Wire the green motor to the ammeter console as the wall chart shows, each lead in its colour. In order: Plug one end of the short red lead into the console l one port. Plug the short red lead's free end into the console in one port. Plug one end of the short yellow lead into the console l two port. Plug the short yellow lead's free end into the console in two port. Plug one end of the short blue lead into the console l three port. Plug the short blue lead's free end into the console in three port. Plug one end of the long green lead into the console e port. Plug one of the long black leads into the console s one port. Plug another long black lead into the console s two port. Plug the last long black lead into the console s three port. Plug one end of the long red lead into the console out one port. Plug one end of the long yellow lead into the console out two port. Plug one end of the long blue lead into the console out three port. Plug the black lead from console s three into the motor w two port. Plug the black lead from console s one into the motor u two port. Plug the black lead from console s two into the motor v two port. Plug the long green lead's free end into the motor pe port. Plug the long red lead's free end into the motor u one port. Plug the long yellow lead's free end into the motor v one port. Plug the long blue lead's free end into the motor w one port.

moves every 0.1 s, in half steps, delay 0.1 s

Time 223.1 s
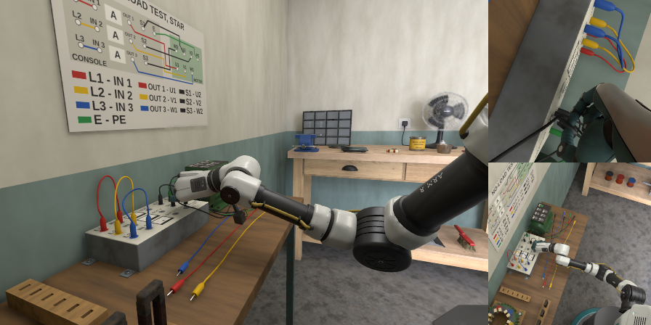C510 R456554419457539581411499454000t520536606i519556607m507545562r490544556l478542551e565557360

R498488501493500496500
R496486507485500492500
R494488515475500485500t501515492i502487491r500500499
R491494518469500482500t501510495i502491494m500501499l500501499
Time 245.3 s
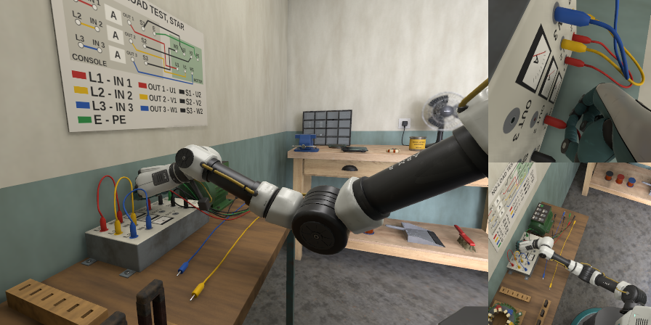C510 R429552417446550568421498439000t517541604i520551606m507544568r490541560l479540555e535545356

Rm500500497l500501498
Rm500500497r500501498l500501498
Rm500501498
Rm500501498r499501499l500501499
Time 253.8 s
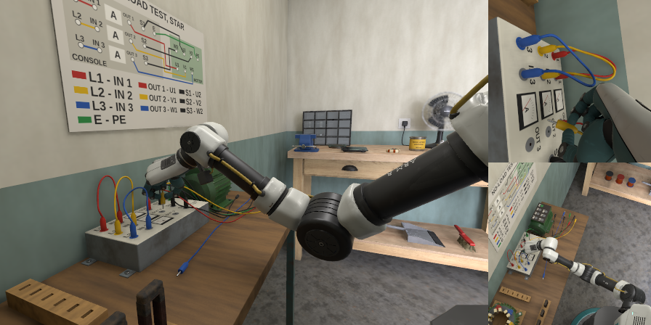C510 R444550408474579555406493466000t518535606i520555608m507545562r490543556l478542551e538548356

R481498528533482502500
R484498523528484503500t501510495l501500500
R490498516520490503500
R496498509512494501500
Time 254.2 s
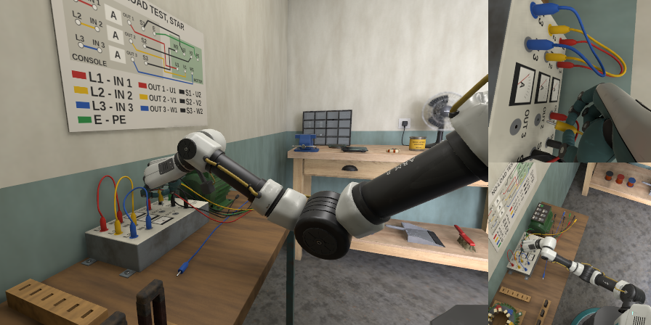C510 R440550414466568565410499455000t517535607i520555609m507546562r489544555l478542550e538547356

hold
hold
hold
hold
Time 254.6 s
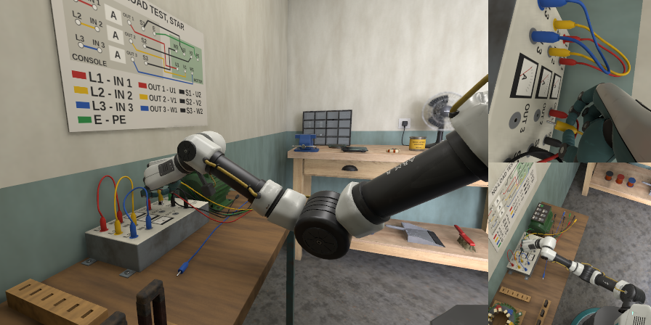C510 R439550415465565567411500454000t517535607i520555609m507546562r489544555l478542550e538547356

hold
hold
hold
hold
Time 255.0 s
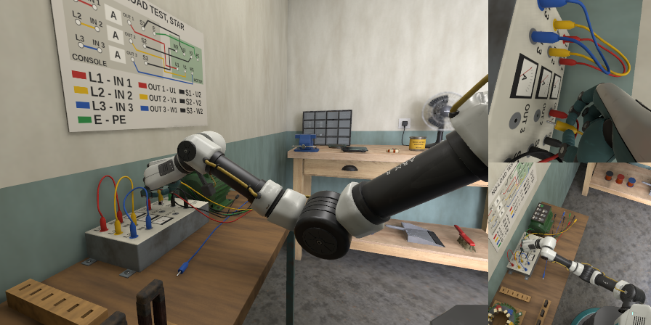C510 R439550415465565567411500454000t517535607i520555609m507546562r489544555l478542550e538547356

hold
hold
hold
hold
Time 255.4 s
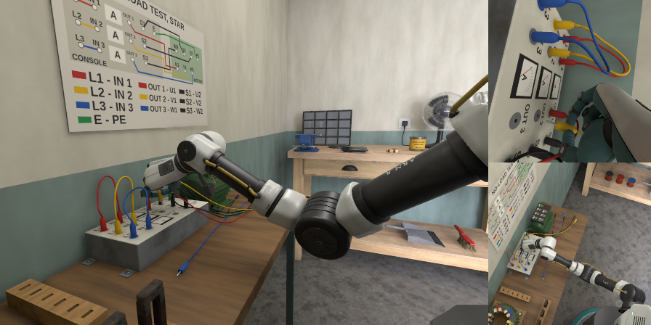C510 R439550415465565567411500454000t517535607i520555609m507546562r489544555l478542550e538547356

R500500500495500503500
R498504501491500504500
R497508503486500505500
R498508501486500505500
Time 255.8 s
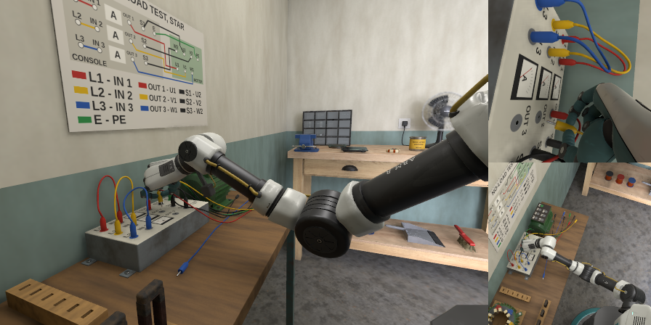C510 R439551415464568564411497454000t517535607i520555609m507546562r489544555l478542550e538547357

R500508500
R500508498
R500508498
R501506496
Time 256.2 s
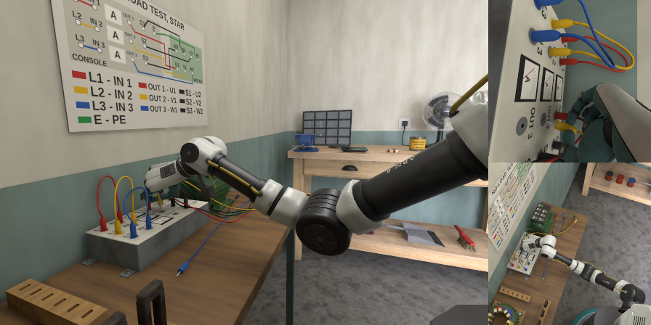C510 R438554416463570561411493454000t517535607i520555609m507546562r489544555l478542550e539547357

R503502495
R506502493t502511494i501489493m500499501
R506502491t502513493i501487492
R507502489t503515492i503485490
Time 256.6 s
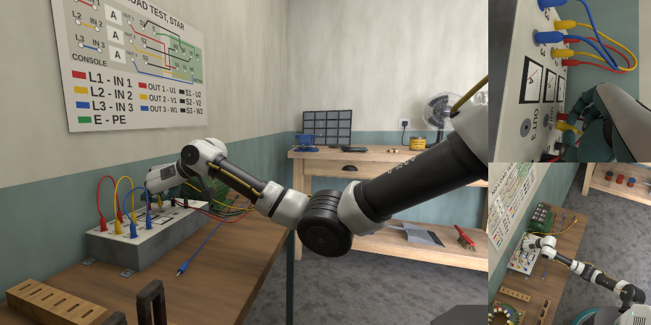C510 R439555415463570561411493454000t516535606i519555609m507545562r489544555l478542550e539547357

R507500489t503517490i504483488
R506496491504500501500t503516491i503484489
R505498489517500508500t503517490i504483488
R505498487533502518500t503519489i504482487
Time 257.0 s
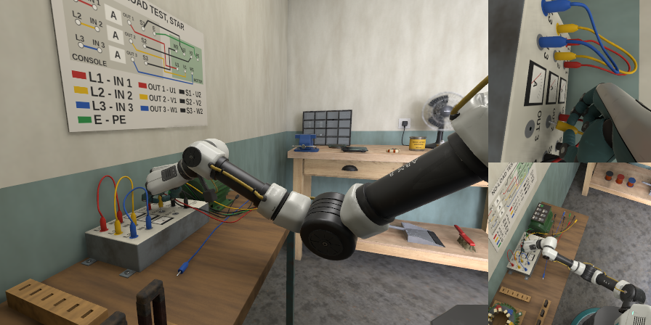C510 R440555414463569562411493454000t517536606i519555609m507545563r489544555l478542550e540549357

R508500485544504523500t503521488i504480485
R508502485542504523500
R505502489529502515500
R502502492
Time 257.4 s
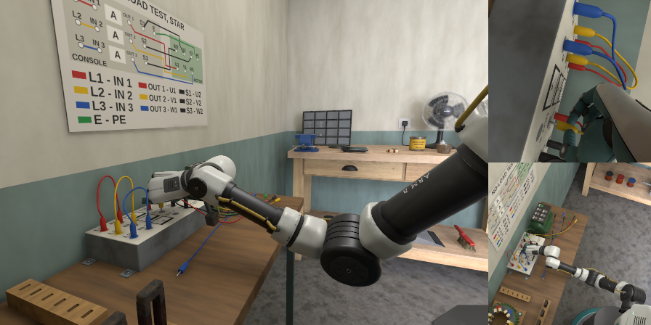C510 R441554412456544578411493454000t516536606i519556609m507545563r489544555l478542550e547557351

hold
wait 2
R500500498
hold
hold
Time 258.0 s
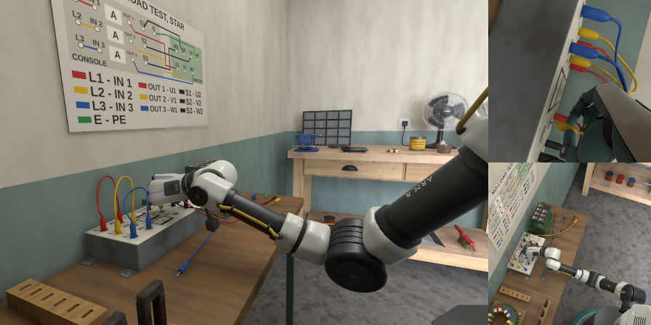C510 R441554412455541579412493454000t516536606i519556609m507545563r489544555l478542550e549559350

R500506498
R500512498t505526482i506475479
R502518499t506527480i506474477
R502522499t505521486i505479483
R502516499t502508496i502492495
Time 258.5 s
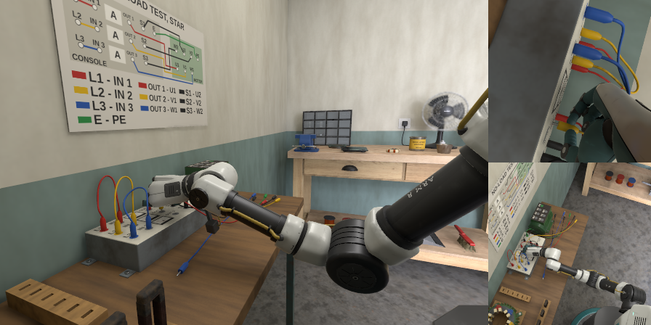C510 R441555412455540580412492454000t515537606i518556610m507545563r489544555l478542550e549559349

R503510497t501498500i501501500
R502504499t501496501i500503500
R500494498499500498500t501494502i499505500
R502476500496500493500t502494501i499507499m500499505r500498504l501498503
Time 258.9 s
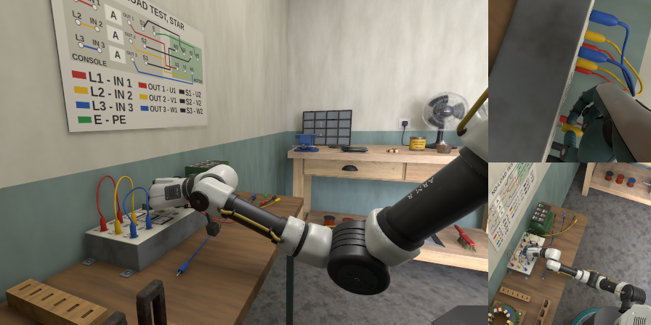C510 R441557412455541579412493454002t515534606i519558609m507545563r489544555l478542550e550560349

R504466499493500488500i499504499m500499506r501496505l501498505
R504462501490500483500t502501499m500500506r500498506l500498504
R502466500489498485500t501505499i500494499m499500508r500499507l500499507
R502474500492498490500t500505500r500500506l500499505
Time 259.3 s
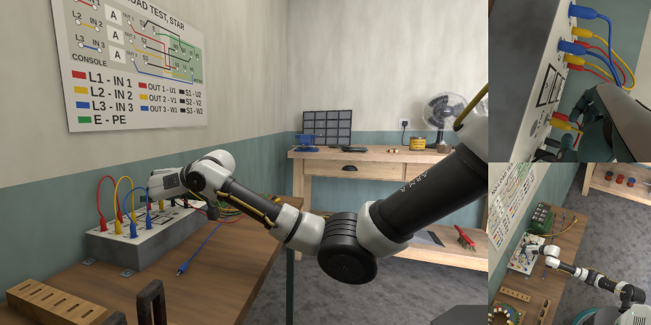C510 R441551412459550577411498454008t517530607i518563608m507544569r490540561l478540555e546557352

R502486500t500504500i501494499
R500490498i501495500
Rt500502500i500495500
R501496496t500502500i500495500
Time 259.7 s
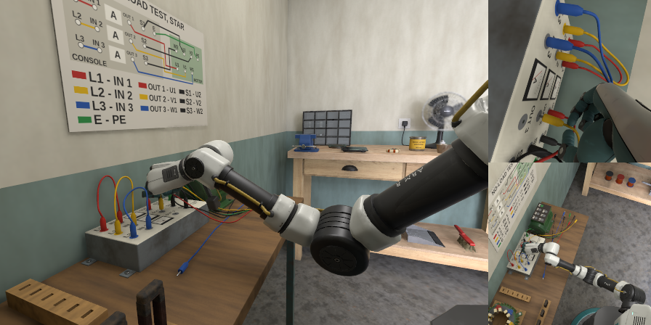C510 R441549412460553575412500453000t517535606i519556608m506544574r490540566l478539559e544554353

R502500499t500503500i500495499
R502506499t500503500i501495499
R502512499t500504500i501495499
R500522498t500505500
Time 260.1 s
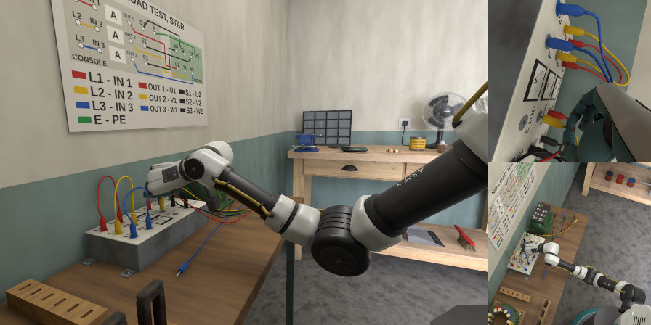C510 R442550412460552575412499453000t517537607i519552608m506544574r490540566l478539559e544554353

R498530500t500505499i500500499
R498538500t502506496i501494496m500500499r500500499
R496544501t503516489i503484489m500500497r500500497l501500498
R497548503t505524481i506476481
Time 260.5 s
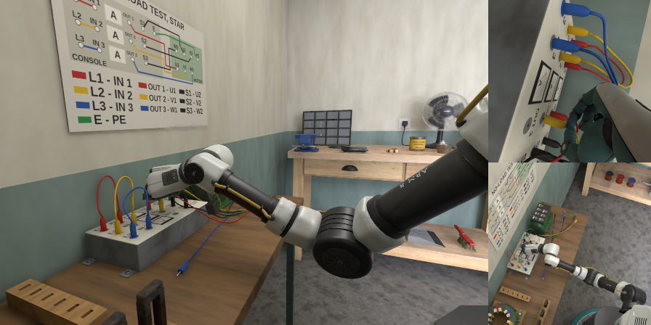C510 R441552412459552575412499453000t516539606i519552607m506544574r490540566l478539559e544554353

R497548505t506527479i506475479m500500497r500500497l501500497
R500554506m500500497r500500497
R503556505t505524481i506477481m500500497r500500497l501500498
R503558503t505524482m500500497r500500497l500500498
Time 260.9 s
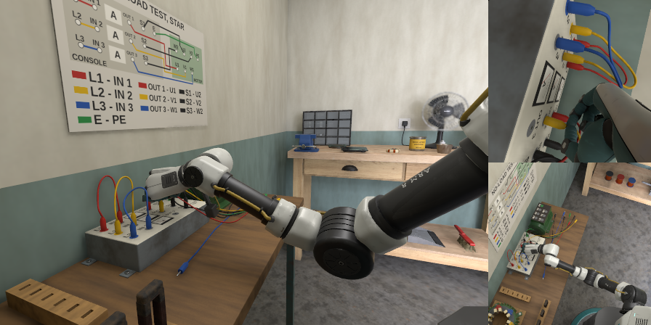C510 R440552413458550576412497453000t517541604i520551606m506544570r490540562l479539556e544555352

R502558500m500500497r500500497l500500498
Rm500500497l500500498
Rm500500497r500501497l500501498
Rm500500497l500501498
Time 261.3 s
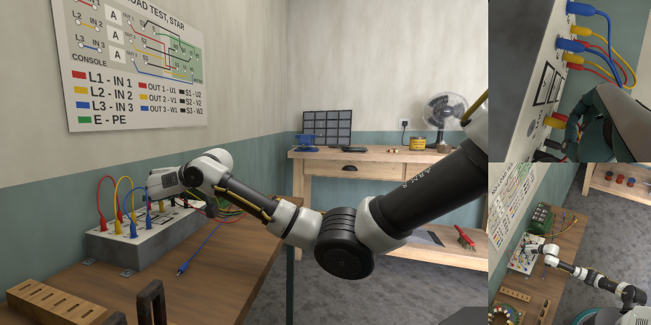C510 R440552413458550576412497453000t517541605i519551606m506544566r490540558l479539553e544555352

hold
Rm500501498r500501499l500501499
R502552500t504522484i505479484m500501500
R502544500t502510494i502491494m500500504r500499502l500500503
R502530499t501496501i499506501r500499506l500499504
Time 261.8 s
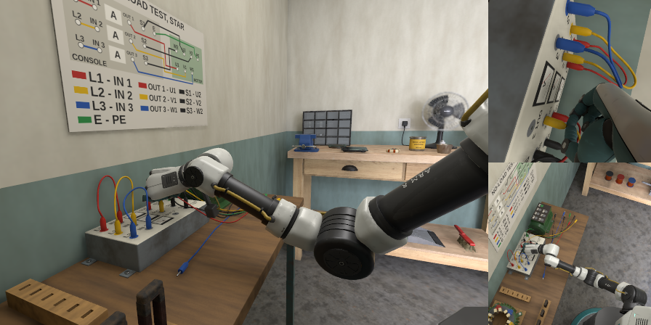C510 R440552413459550576412498453000t517541605i519551606m506545563r490541557l478541552e544555352

R501510496t500490502i498512502m500499509l501498507
R501496488t501488503i498513503
R504478483t502490502i499510502r500500502
R511470472t501496500i500503500m500500502r500500502
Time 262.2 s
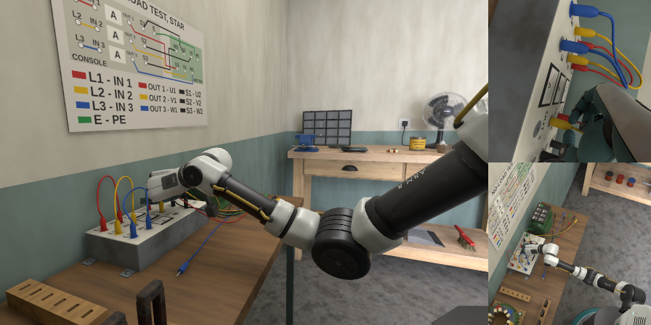C510 R441554412461554575412500453004t517533606i518561607m506543572r490540563l479539558e544555352

R518472469500502500500t500501500i500499500l500500501
R517474471494504500500m500500501r500500502
R517478473488508499500
R518484476480510499500
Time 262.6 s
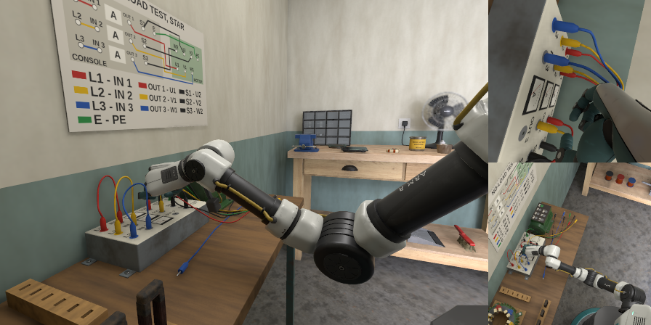C510 R443549407461554575411499455008t518530607i518564608m506543574r491540565l479539560e545556351

R519494474471514499500
R521502472466516498500
R523506473466518498500
R523504473465518500500
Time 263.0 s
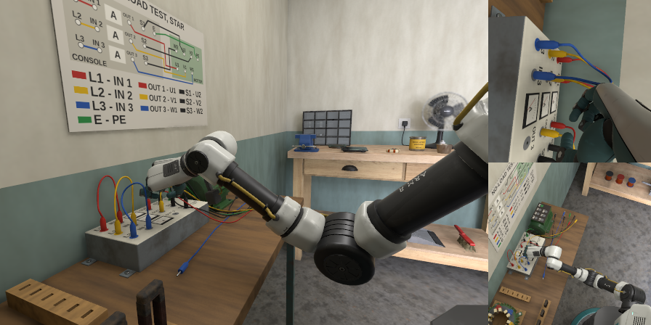C510 R447548402468568566407492464007t518531607i518564608m506543574r491540566l479539560e545556351

R523506475465518500500
R523506473465516500500
R523508473466516498500
R521506472466516498500
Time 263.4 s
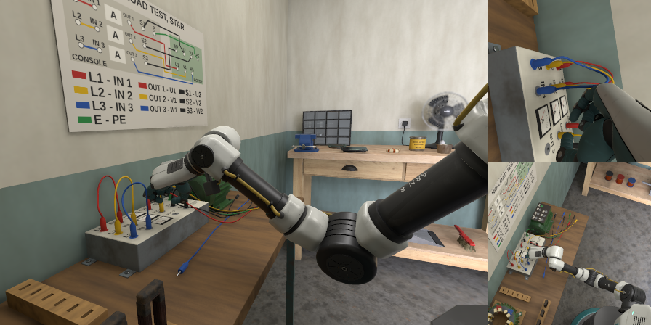C510 R452551396476582551404485478007t518531607i518564608m506543574r491540566l479539560e546556352

R521506474466518498500
R523506475465518500500
R523506473463516499500
R523506473463516499500
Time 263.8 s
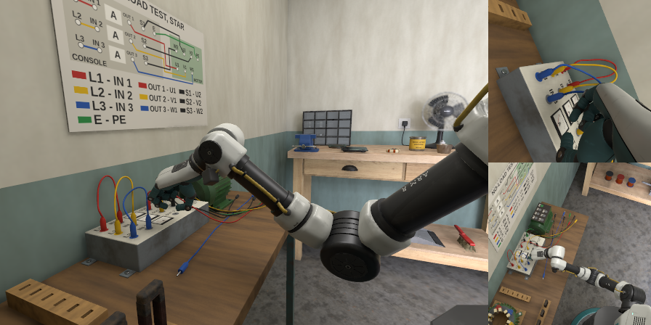C510 R456553391482593532402483495007t518531607i518564608m506543574r491540566l479539560e549556353

R523506473466516498500
R521506472466518498500
R521506472466518498500
R523508473465516500500
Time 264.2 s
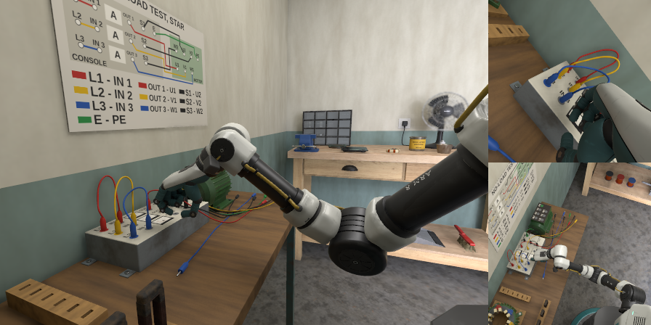C510 R461555384486599507402485513007t518531607i518564608m506543574r491540566l479539560e555556358

R523506473465516500500
R523506473465516500500
R521506472465518500500
R521506474466516498500
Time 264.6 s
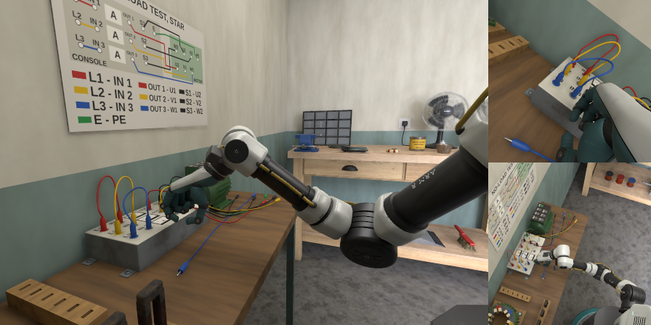C510 R465557378486598487404489526007t518531607i518564608m506543574r491540566l479539560e561555361

R521506474466516498500
R518504478471512499500
R515502483482510500500
R509500490490506500500
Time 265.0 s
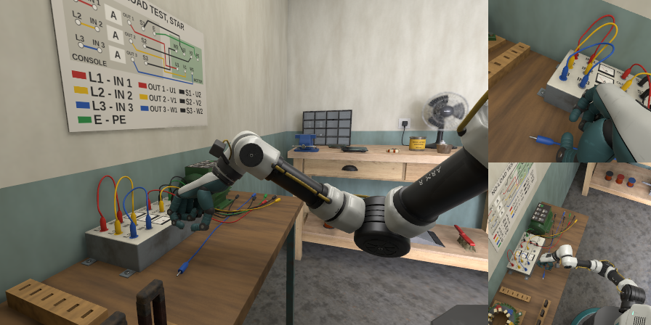C510 R469559373484593467407498538007t518531607i518564608m506543574r491540566l479539560e570553366

hold
hold
hold
R500504498
R502512499
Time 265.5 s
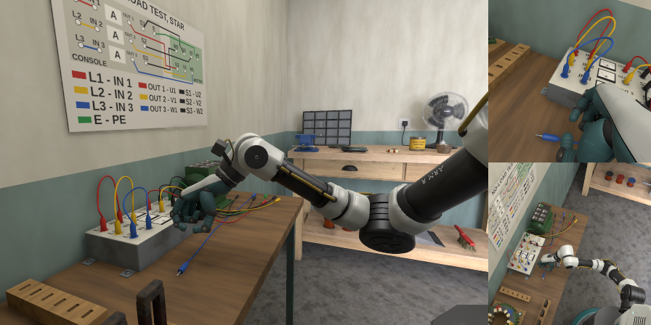C510 R470559372483591463408500540007t518531607i518564608m506543574r491540566l479539560e572553367

R503522497
R503526497
R503526497
R502518499498500500500
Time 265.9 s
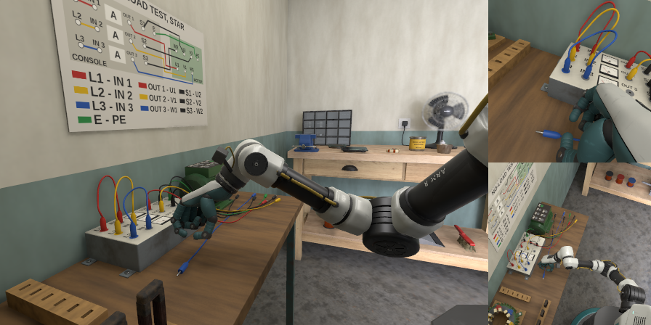C510 R471564372483591463408500540007t518531607i518564608m506543574r491540566l479539560e573555365

R500508498
hold
hold
hold
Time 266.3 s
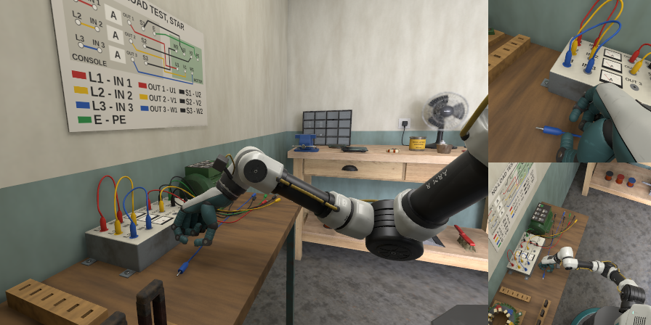C510 R471567372484591462408500540007t518531607i518564608m506543574r491540566l479539560e574555364

R496506491502492500500
R491520485504484501500
R485532478504478499500
R485538478506476500500
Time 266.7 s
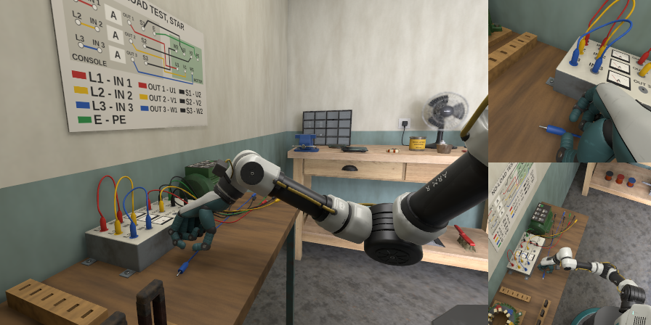C510 R469571369487592462405500531007t518531607i518564608m506543574r491540566l479539560e570558361

R490538483504484499500
R496530493
R500520498500498500500
R502514499t500503500i501495500
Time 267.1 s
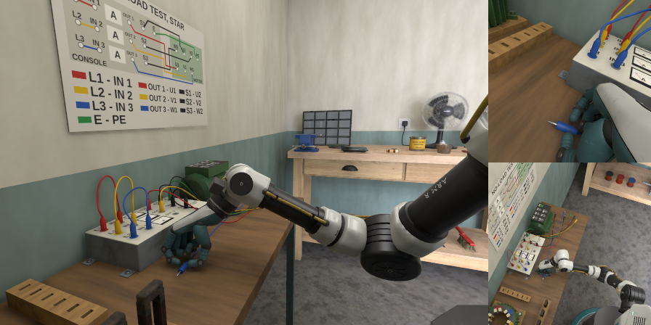C510 R467577368490592463403500524007t518531607i518564608m506543574r491540566l479539560e568560357

R502508499
R500508498i500495500
R500508498t499503500i500495500
Ri500495500
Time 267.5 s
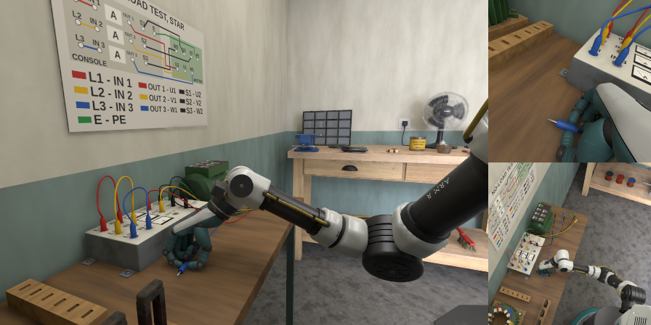C510 R467578368490592463403499523003t518533606i518559608m506543574r491540566l479539560e568560357

Rt499503500i501495500
Rt499501499i500498499m500500499l500500499
Rt500505497i501495497m500500497r499500497l500500498
R503504497t500511494i502490493l501500497
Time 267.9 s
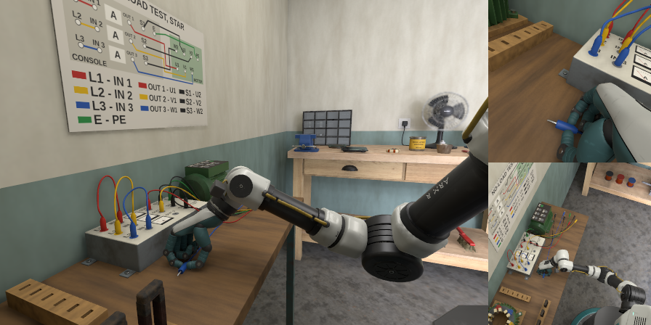C510 R467578368490592463403499523001t518534606i519557607m506543574r491540565l479539559e568560357

R503496497t501517491i503485490m500500497r500500497
R502484499502500500500m500500497r500500497l501501497
R502468500504498501500t502518490i504483490m500500497
R499456504510496500500t501514493i502486493m500500497r500500497l500500498
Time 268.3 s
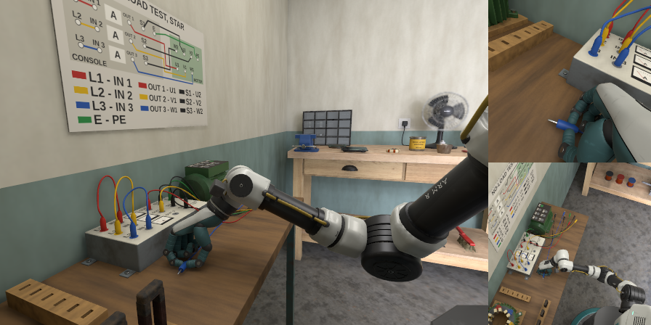C510 R467577368490593463403499523000t518536605i519556607m506544570r490540561l479539556e568560357

R496454509520492503500t501509495i501490495m500500497r500501497l500500498
R492456515528486503500t501507496i501492496m500500497l500500498
R491458518532484504500m500500497r500501497l500501498
R491458520534484504500t501508496m500500497l500501498
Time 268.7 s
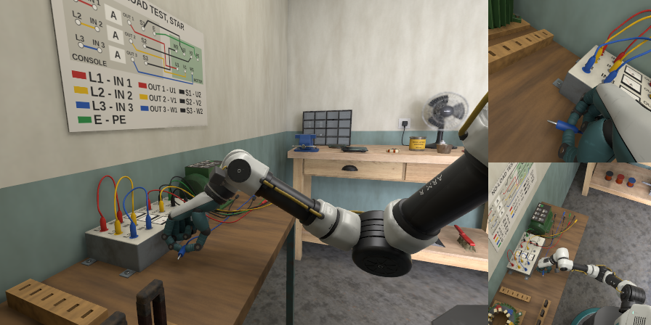C510 R466569371491597477401495516000t518535606i519555607m507544566r490541558l479540553e564559358

R491460520536484505500
R490460522536482505500m500501498r500501499l500501499
R490464522534482504500
R490464524534482504500
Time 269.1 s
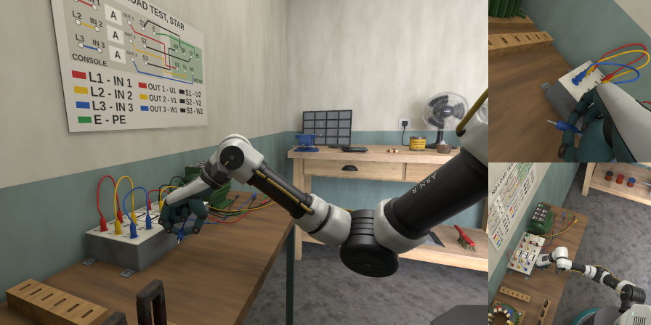C510 R464561377489599500401489502000t518535606i519555607m507544563r490542556l478541551e558558357

R490466524536484503500r499501499
R489466526536484503500
R487468528536484505500
R486468530536482505500
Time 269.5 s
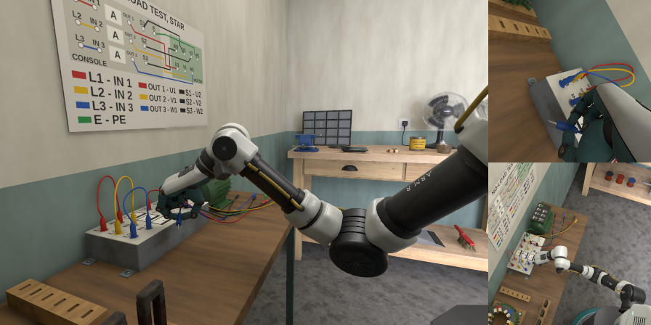C510 R461555383486596523402488487000t518535606i519555607m507545562r490543556l478541551e553557356

R488472530536482505500
R487474534536484505500
R485478537536484505500
R482482539536482505500
